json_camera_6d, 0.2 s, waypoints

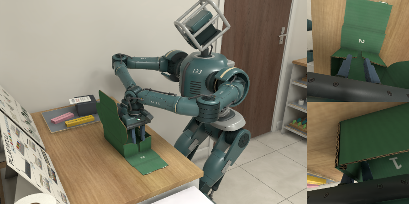R -194 133 1418, -48 88 2, 53 31 -79, 17. L -65 160 1250, 6 91 42, -87 25 -43, 32. Base. Camera 709, -1 -92 -39
{"right": {"position": [-0.194, 0.133, 1.418], "rotation": [0.695, 0.368, 0.618, 0.534, 0.311, -0.786], "gripper": 0.017}, "left": {"position": [-0.065, 0.160, 1.250], "rotation": [0.492, 0.336, -0.803, -0.868, 0.250, -0.428], "gripper": 0.032}, "base": [0.000, 0.000, 0.000]}

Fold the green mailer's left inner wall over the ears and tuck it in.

{"right": {"position": [-0.198, 0.136, 1.420], "rotation": [0.697, 0.361, 0.619, 0.527, 0.328, -0.784], "gripper": 0.009}, "left": {"position": [-0.064, 0.169, 1.253], "rotation": [0.492, 0.333, -0.805, -0.868, 0.258, -0.424], "gripper": 0.033}, "base": [0.000, 0.000, 0.000]}
